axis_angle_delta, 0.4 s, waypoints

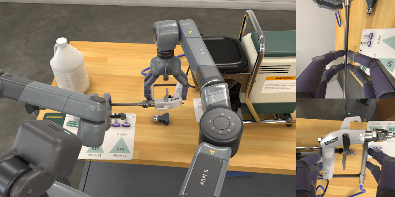R 716 13 210, -11 -8 -99, -40 92 -3, 115, tips 22 -68 177, 22 67 176, -22 69 176, -22 -76 176. L 555 203 226, 77 36 -53, -48 -22 -85, 3, tips 22 11 175, 22 -11 175, -22 -11 174, -22 11 175. Camera -63 -275 1090, 61 29 -74, 40 -91 -2

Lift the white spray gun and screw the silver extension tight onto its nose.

right position: -0.6 0.4 0.2; rotation: 0.22 0.97 0.05 2.0; gripper: 10.0; thumb: 0.0 3.3 -0.1; index: 0.0 -5.3 -0.7; middle: 0.0 -5.4 -0.5; ring: 0.0 6.2 -0.5
left position: -0.5 0.2 0.0; rotation: 0.44 -0.90 0.01 20.9; gripper: 0.0; thumb: 0.0 -2.9 -1.6; index: 0.1 4.1 -2.4; middle: 0.1 4.4 -3.3; ring: 0.1 -4.0 -2.6
